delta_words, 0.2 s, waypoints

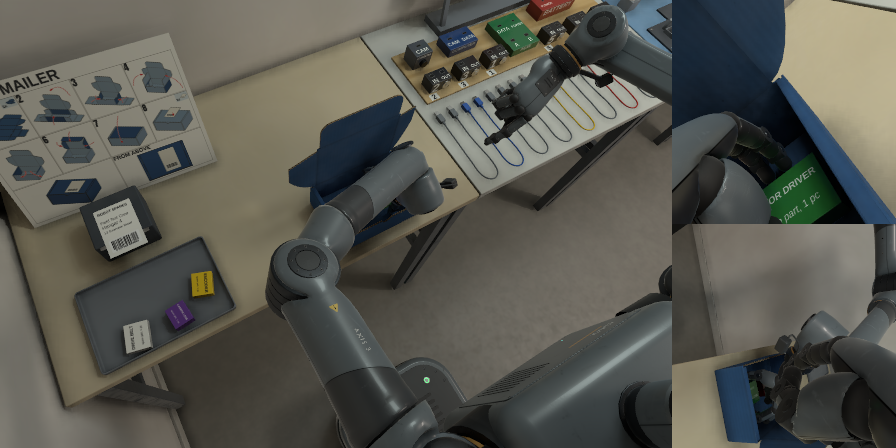R 380 707 585, -43 87 26, -52 0 -85, 0, tips 35 77 94, 30 110 120, 6 40 65, -13 37 59. L 174 920 506, 0 100 -1, 50 -1 -87, 66, tips 16 -6 124, 27 -88 125, 6 -88 125, -13 -41 63. Base. Camera 1791, 6 90 42, 100 -7 0

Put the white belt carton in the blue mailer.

R right 0 tipaway 0t500500500i500501500m500500500r500500500 L up 30 tipaway 0 open 1t500500500i500500500m500500500r500501503 B500500500
